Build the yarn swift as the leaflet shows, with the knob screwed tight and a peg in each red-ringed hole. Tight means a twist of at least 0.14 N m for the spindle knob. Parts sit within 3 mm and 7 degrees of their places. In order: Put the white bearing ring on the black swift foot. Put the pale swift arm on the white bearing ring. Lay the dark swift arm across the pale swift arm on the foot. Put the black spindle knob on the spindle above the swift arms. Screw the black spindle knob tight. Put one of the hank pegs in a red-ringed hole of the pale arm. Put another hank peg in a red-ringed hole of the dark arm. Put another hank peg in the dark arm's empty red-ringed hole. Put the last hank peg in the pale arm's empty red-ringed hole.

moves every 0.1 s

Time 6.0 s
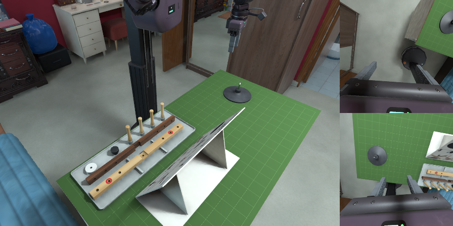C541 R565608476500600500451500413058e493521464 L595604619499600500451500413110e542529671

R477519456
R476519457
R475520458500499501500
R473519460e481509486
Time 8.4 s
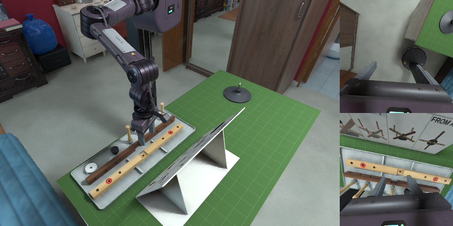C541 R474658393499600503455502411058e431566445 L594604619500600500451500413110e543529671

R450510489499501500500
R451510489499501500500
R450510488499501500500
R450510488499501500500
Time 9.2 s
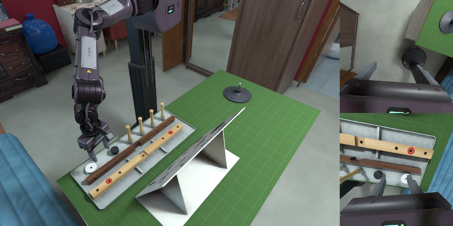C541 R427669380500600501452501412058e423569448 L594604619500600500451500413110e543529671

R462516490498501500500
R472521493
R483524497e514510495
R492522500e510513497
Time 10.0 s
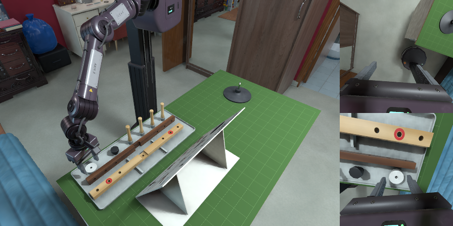C541 R417683378500600500452500412058e431574445 L594604619499600500451500413110e543529671

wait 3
R499499501
R499498502
R499498502
hold
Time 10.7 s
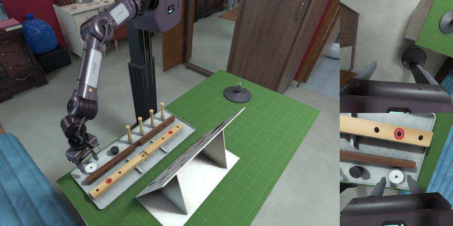C541 R416683378500600500452500412058e431574445 L594604619499600500451500413110e543529671

hold
hold
R500503501
R500507501
R500510502
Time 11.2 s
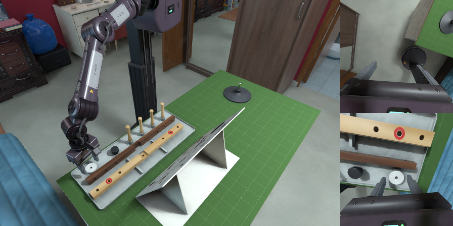C541 R416684378500600500452500412058e432575445 L594604619500600500451500413110e543529671

R499512502
R499511501
R500508501
hold
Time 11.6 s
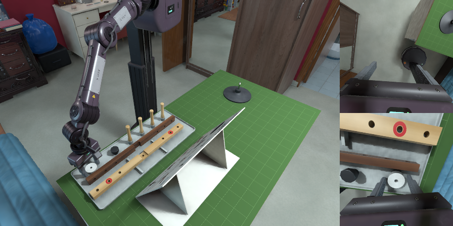C541 R416689378500600500452500412058e434579445 L594604619499600500451500413110e543529671

R500500501
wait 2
R500499502500500500460
R499499502500500500460
R499499501500500500460
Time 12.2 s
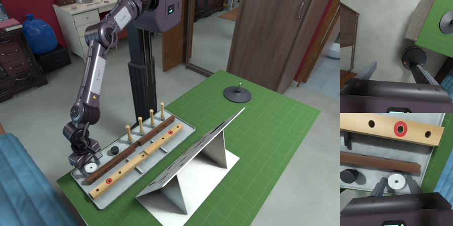C541 R416690378500600500452500412058e434579445 L594604619500600500451500413110e543529671

hold
hold
R500498501500500500460
R500498501500500500490
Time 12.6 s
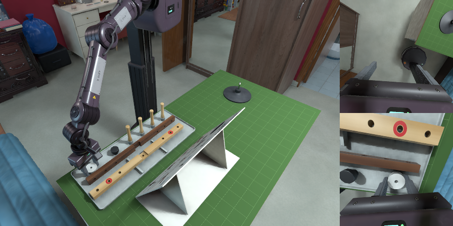C541 R416690378500600500452500412045e434579445 L594604619499600500451500413110e543529671

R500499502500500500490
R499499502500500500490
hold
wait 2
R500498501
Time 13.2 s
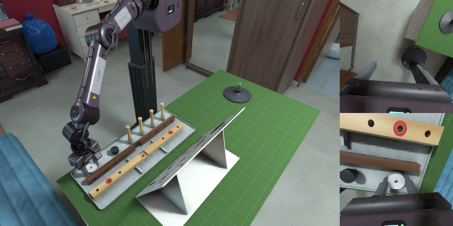C541 R416690378500600500452500412045e434579445 L594604619500600500451500413110e543529671

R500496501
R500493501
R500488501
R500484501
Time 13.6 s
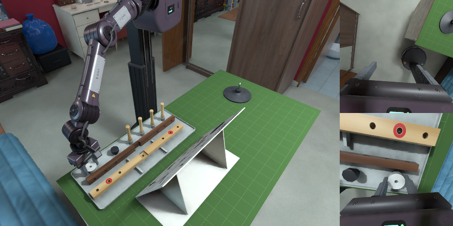C541 R416687378500600500452500412045e433577445 L594604619499600500451500413110e543529671

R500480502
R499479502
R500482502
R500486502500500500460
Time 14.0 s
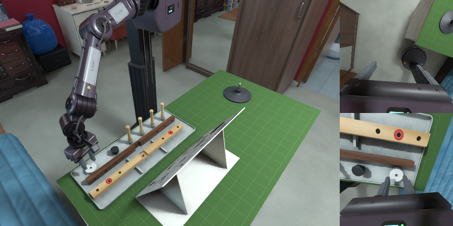C541 R416679378500600500452500412035e430572446 L594604619500600500451500413110e543529671

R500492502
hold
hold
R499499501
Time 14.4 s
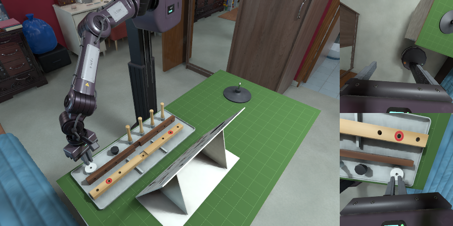C541 R416677378500600500452500412008e429572446 L594604619500600500451500413110e543529671

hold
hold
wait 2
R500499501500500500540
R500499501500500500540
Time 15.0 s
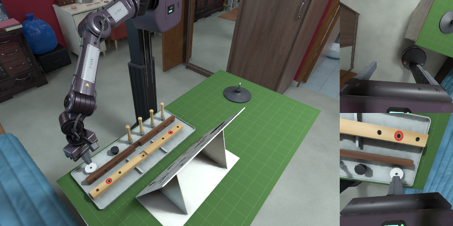C541 R416677378500600500452500412000e429572446 L594604619500600500451500413110e543529671

R500499502500500500540
R500499502500500500540
R500498501499500500540
R500498501499500500540
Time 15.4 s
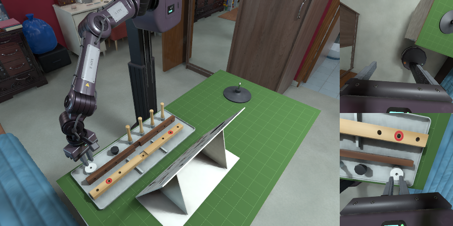C541 R416677378500600500452500412022e429572446 L594604619499600500451500413110e543529671

R499499502500500500536
hold
hold
hold
hold
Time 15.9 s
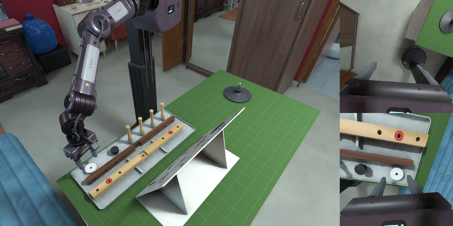C541 R416677378500600500452500412058e429572446 L594604619500600500451500413110e543529671

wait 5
R500499501
R500502501
R500507501
R500512501
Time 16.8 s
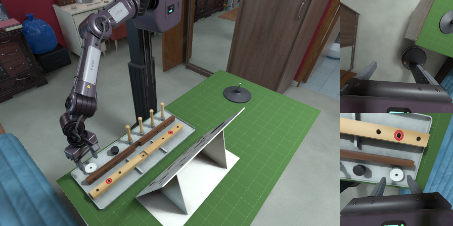C541 R416679378500600500452500413058e430572446 L594604619500600500451500413110e543529671

R499516501
R499518501
R500518501
R500513501
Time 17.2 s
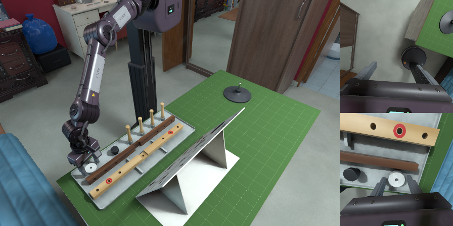C541 R416688378500600500452500412058e433577445 L594604619499600500451500413110e543529671

R499508501
R499504502
hold
hold
hold
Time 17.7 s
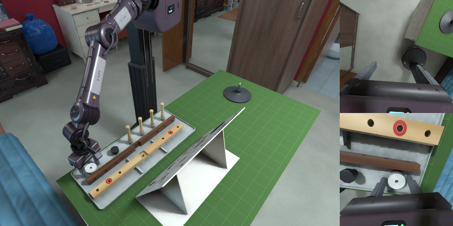C541 R416690378500600500452500412058e434579445 L594604619500600500451500413110e543529671

R500499501500500500460
R500499501500500500460
R500499501500500500460
hold
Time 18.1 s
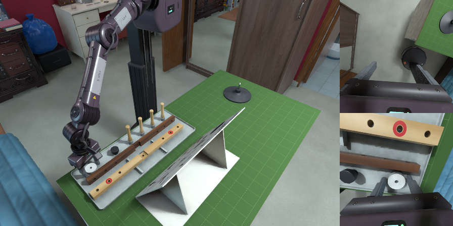C541 R416690378500600500452500412053e434579445 L594604619499600500451500413110e543529671

hold
R499498502500500500460
R499498501500500500490
R500499501499500500490
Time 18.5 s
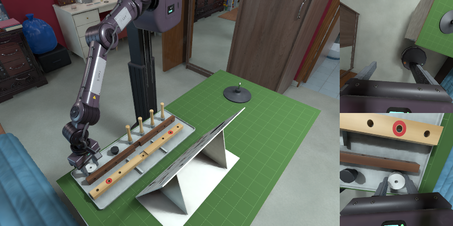C541 R416690378500600500452500412044e434579445 L594604619499600500451500413110e543529671

R500499502499500500490
hold
R500499501
hold
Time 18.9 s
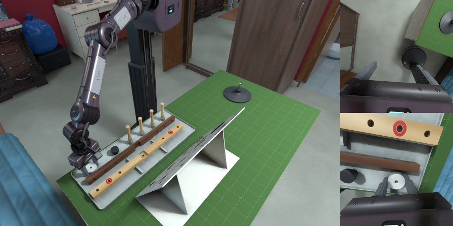C541 R416690378500600500452500412044e434579445 L594604619500600500451500413110e543529671

hold
hold
R499497501
R499495501
R500491502
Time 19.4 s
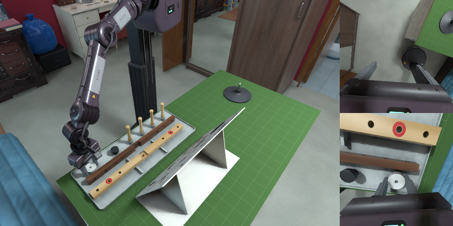C541 R416689378500600500452500413044e433578445 L594604619499600500451500413110e543529671

R500486502
R500481501
R499479501
R499480501
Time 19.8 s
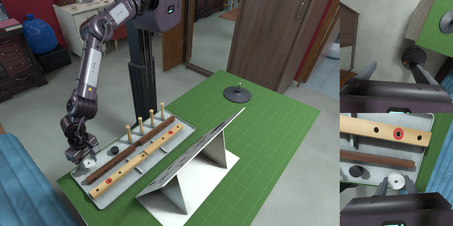C541 R416681377500600499452499413044e430574445 L594604619500600500451500413110e543529671

R500484502
R500489502
hold
hold
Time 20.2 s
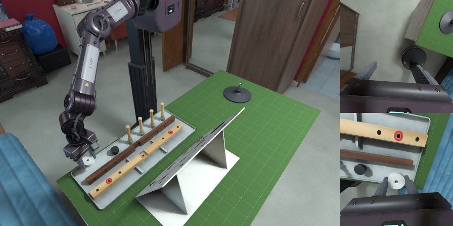C541 R416677378500600500452500412044e429572446 L594604619500600500451500413110e543529671

hold
R508498505500499500500
R518497509501498500500
R530497513501497500500
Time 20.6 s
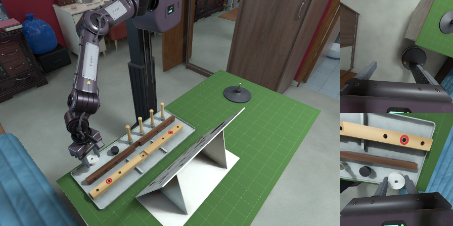C541 R422677380500600501453500412044e427571446 L594604619500600500451500413110e543529671

R539497517501496500500
R545497520501496500500
R548497522501495500500
R550497522501495500500
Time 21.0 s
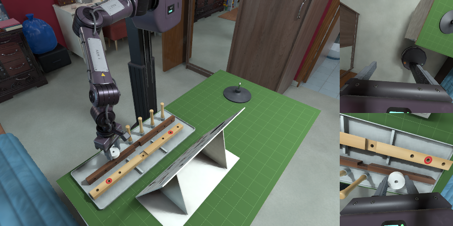C541 R442676388499600501460501408044e423568448 L594604619499600500451500413110e543529671

R550497521502495500500
R550497521502495500500
R549497522501495501500
R549496523501495501500
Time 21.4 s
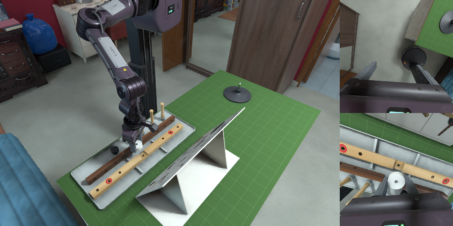C541 R462675396498600503466502406044e426568447 L594604619499600500451500413110e543529671

R548496524501495500500
R546496527501496500500
R545496529500496500500
R543496531499496500500e517499493 Le501499499
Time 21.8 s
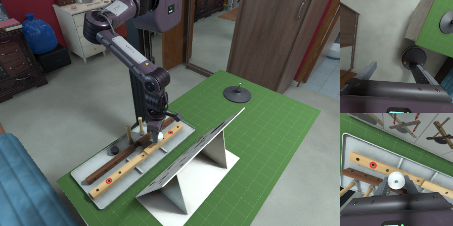C541 R485674409497600504473503404044e432570444 L594604619499600500451500413110e543529671

R542496533499496500500
R542495533500497500500
R541497534500497500500
R542496534500496500500
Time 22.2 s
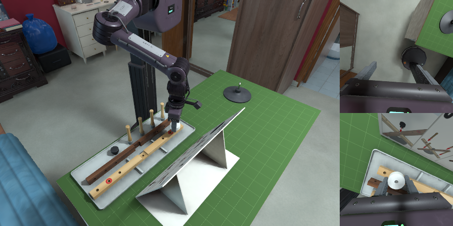C541 R504672424497600502478502402044e441570441 L594604619499600500451500413110e543529671

R542496533499496500500
R542496533499497500500
R542495534499497500500e538502497
R541495533500496500500e541501499
